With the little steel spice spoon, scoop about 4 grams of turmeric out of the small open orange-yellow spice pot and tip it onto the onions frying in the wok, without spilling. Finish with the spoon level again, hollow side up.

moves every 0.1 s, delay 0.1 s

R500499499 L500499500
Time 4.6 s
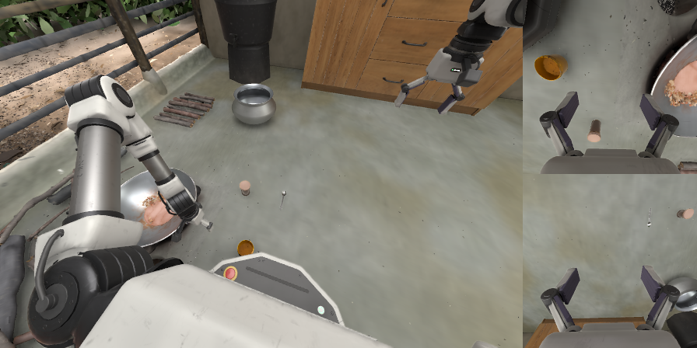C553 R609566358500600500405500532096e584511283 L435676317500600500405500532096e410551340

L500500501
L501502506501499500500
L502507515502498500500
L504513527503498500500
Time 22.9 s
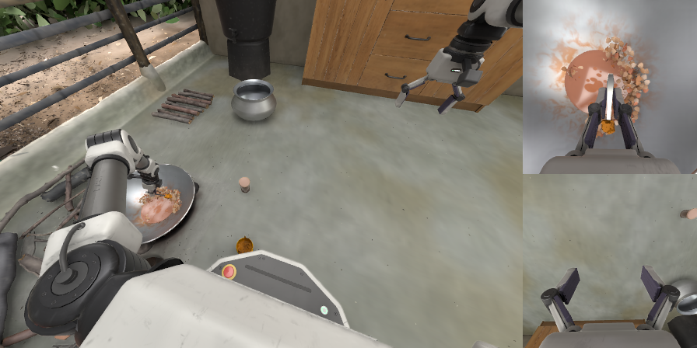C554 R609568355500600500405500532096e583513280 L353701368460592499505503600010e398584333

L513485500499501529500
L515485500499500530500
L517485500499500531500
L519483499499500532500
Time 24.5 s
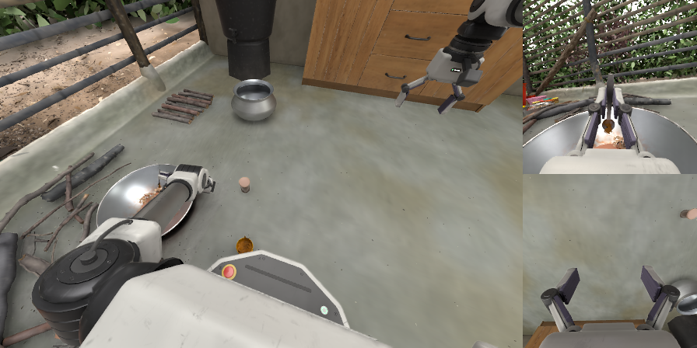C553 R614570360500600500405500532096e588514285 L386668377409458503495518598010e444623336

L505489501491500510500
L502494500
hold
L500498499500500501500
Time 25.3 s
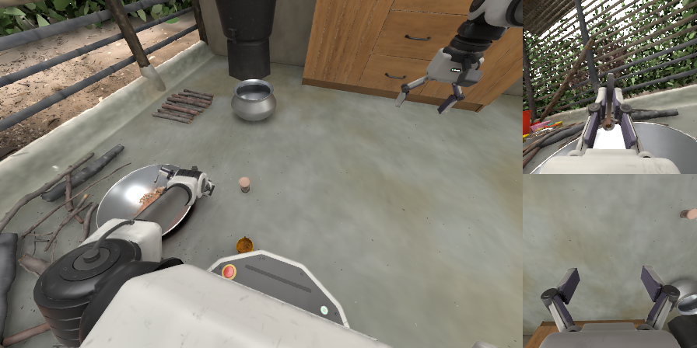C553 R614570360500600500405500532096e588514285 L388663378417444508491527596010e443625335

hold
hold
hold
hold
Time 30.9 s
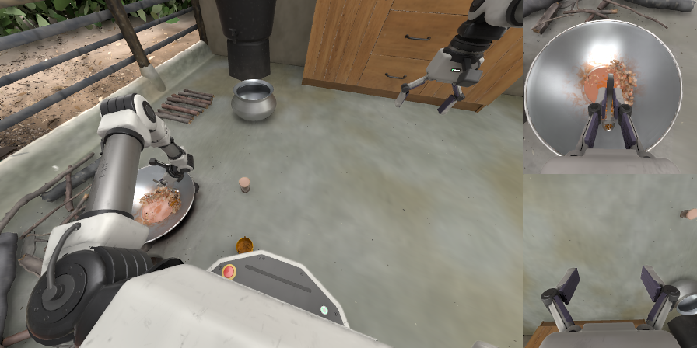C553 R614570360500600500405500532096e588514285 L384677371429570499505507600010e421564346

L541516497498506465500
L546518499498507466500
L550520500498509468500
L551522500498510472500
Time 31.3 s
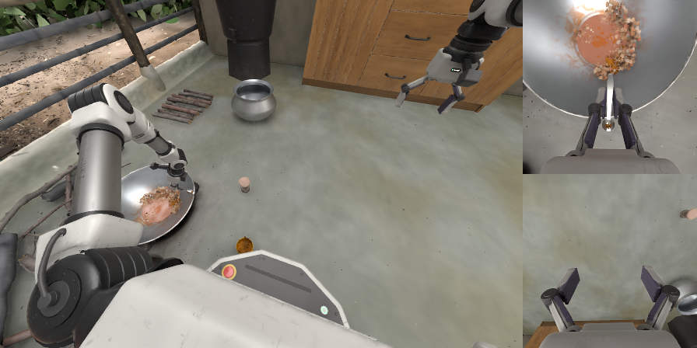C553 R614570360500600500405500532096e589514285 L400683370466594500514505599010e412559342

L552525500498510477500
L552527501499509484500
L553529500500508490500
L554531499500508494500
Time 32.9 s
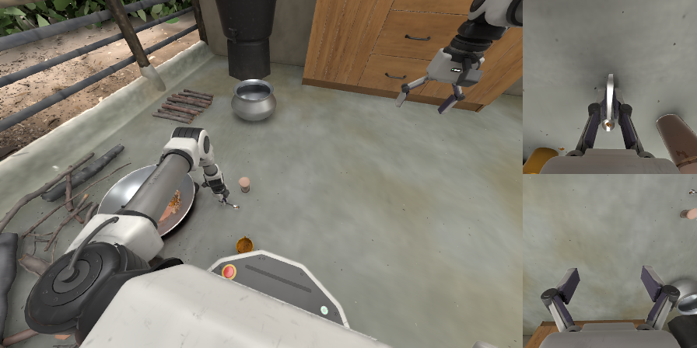C553 R614570360500600500405500532096e588514285 L452722370503600499541500591010e451591348

hold
hold
L500499500500500500540
hold
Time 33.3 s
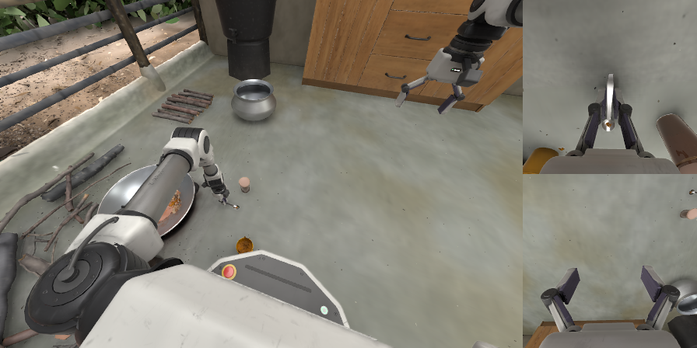C553 R614570360500600500405500532096e588514285 L452722370503600499541500591010e451591348

hold
hold
hold
hold
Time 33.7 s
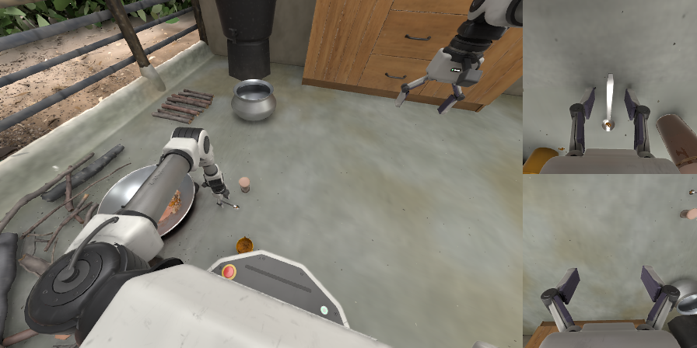C553 R614570360500600500405500532096e588514285 L452722370503600499541500591050e451591348

hold
hold
hold
L500498500
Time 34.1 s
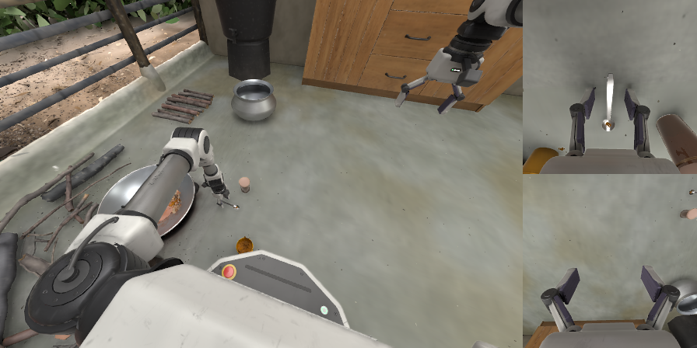C553 R614570360500600500405500532096e588514285 L452722370503600499541500591050e451591348

L500495500
L500487501
L500477502
L501465504
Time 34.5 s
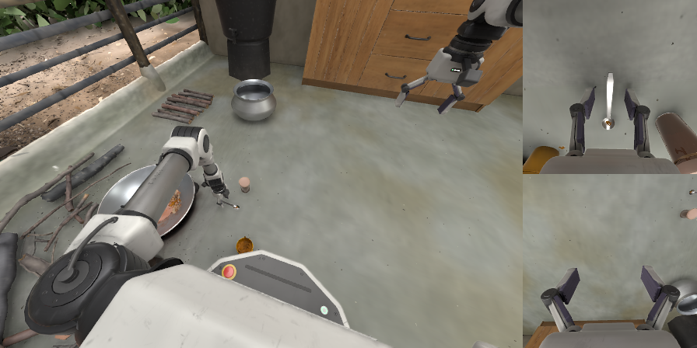C553 R614570360500600500405500532096e588514285 L452720370503600499541500591050e451590349

L502459505
L502463505
L501473503
L500486502
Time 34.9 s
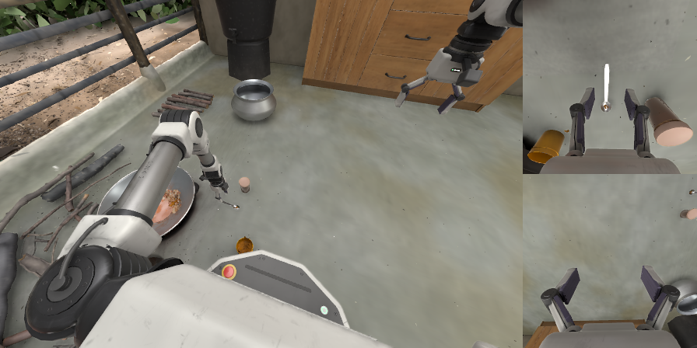C553 R614570360500600500405500532096e588514285 L452706372503600499541500591050e449576350

L500494500
hold
hold
hold
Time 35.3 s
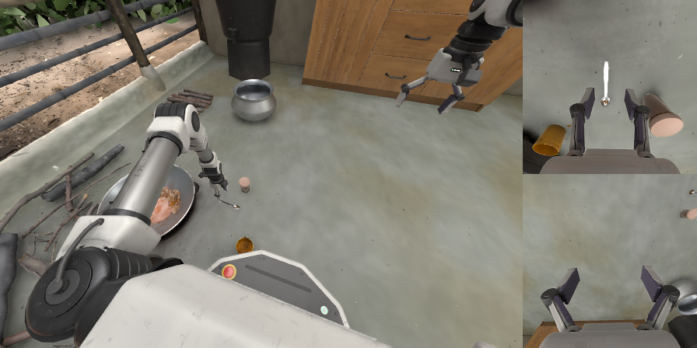C553 R614570360500600500405500532096e588514285 L452703372503600499541500591050e448573350

L500499500
hold
hold
hold
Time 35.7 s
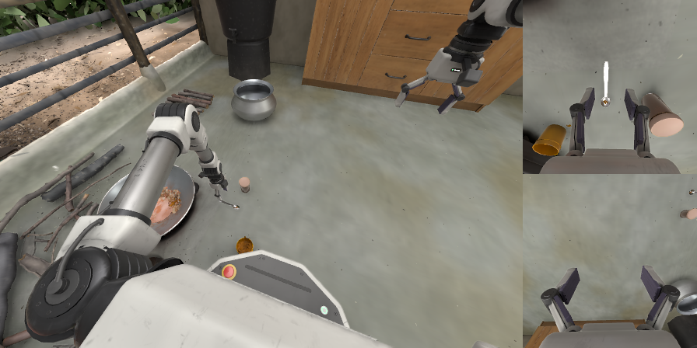C553 R614570360500600500405500532096e588514285 L452703372503600499541500591050e448573350

hold
hold
hold
hold
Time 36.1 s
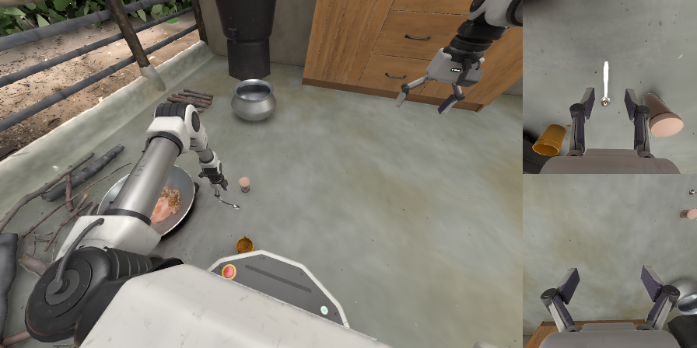C553 R614570360500600500405500532096e588514285 L452703372503600499541500591050e448573350

hold
hold
hold
hold
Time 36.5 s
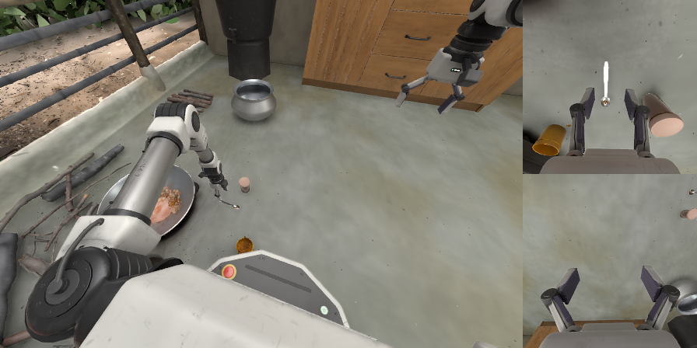C553 R614570360500600500405500532096e588514285 L452703372503600499541500591050e448573350

done
